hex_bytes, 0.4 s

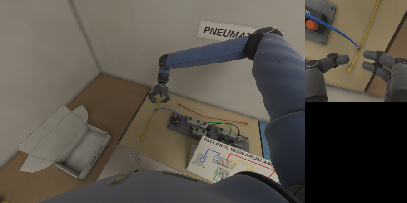R 47 780 585, -9 99 -10, -99 -9 7, 30, tips 0 -27 159, 15 26 160, -15 26 160. Base. Camera 922, 0 80 60, 100 0 0

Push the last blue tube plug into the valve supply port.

75D908977963971357CCB800800800800800800800800800800800800
